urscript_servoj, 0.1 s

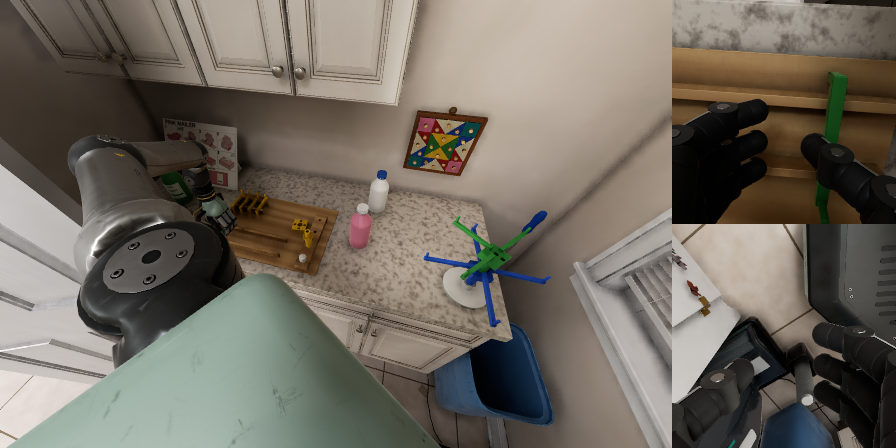R joints 12 29 -122 48 4 -17 27, 59 -326 559, -1 0 -100, 0 100 0, 40, tips 0 -30 145, 23 28 146, 0 28 146, -23 28 146. L joints 87 94 -123 58 -65 22 -5, 204 767 1005, -5 -11 -99, -48 88 -7, 22, tips 0 21 145, 23 -19 147, 0 -19 147, -23 -19 147. Torso joints 940. Base. Head 45 48. Camera 107 58 1665, 48 47 -74, 70 -71 0
servoj([0.2074, 0.5124, -2.1374, 0.8445, 0.0754, -0.2971, 0.4648]) # right
rq_move(175) # right
set_thumb([0.000, -0.030, 0.145]) # right
set_index([0.023, 0.028, 0.146]) # right
set_middle([0.000, 0.028, 0.146]) # right
set_ring([-0.023, 0.028, 0.146]) # right
servoj([1.5215, 1.6452, -2.1389, 1.0068, -1.1412, 0.3780, -0.0937]) # left
rq_move(210) # left
set_thumb([0.000, 0.021, 0.145]) # left
set_index([0.023, -0.019, 0.147]) # left
set_middle([0.000, -0.019, 0.147]) # left
set_ring([-0.023, -0.019, 0.147]) # left
set_torso([0.940])
set_base([0.000, 0.000, 0.0000])
set_head([0.7798, 0.8382])

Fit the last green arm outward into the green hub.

rq_move(174) # right
servoj([1.4807, 1.6184, -2.1546, 0.8776, -1.1324, 0.4581, -0.1583]) # left
rq_move(211) # left
set_index([0.023, -0.020, 0.147]) # left
set_ring([-0.023, -0.020, 0.147]) # left
set_base([0.000, 0.000, -0.0002])
set_head([0.7783, 0.8381])
